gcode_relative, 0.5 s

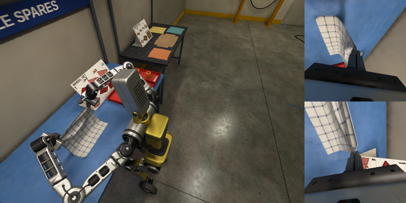R 470 19 215, 43 11 -90, 90 2 43, 2. L 464 303 213, 41 -43 -80, 89 2 45, 2. Base. Camera -219 475 1005, 25 -63 -74, -93 -37 0

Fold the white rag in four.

T1 G91 G1 X35.8 Y0.8 Z-33.6 A0.0 B0.0 C0.0 S3.8
T2 G91 G1 X35.4 Y1.0 Z-33.6 A0.0 B0.6 C-0.1 S3.4
